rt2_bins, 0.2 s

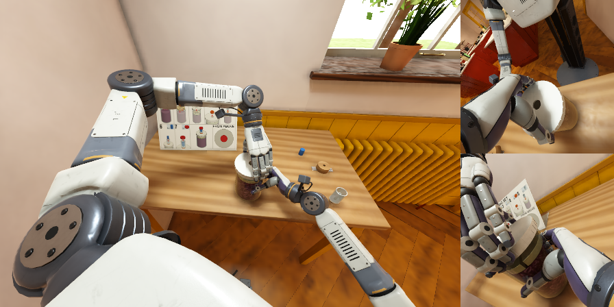R 468 188 91, -43 85 -31, 89 45 2, 96, tips 15 -20 117, 21 106 124, 4 105 125, -13 103 121, -28 102 104. L 456 198 168, 0 -1 -100, 64 77 -1, 96, tips 16 21 118, 21 -109 123, 4 -109 124, -12 -105 122, -28 -102 103. Base. Head 36 44. Camera 117 47 577, 58 42 -70, 58 -81 0

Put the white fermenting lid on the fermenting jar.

0 128 128 128 128 128 128 0 128 128 128 128 128 128 128 128 128 128 128 128 128 128 128 128 129 128 128 128 48 0 128 128 128 128 128 128 128 128 128 128 128 128 128 128 128 128 128 128 128 128
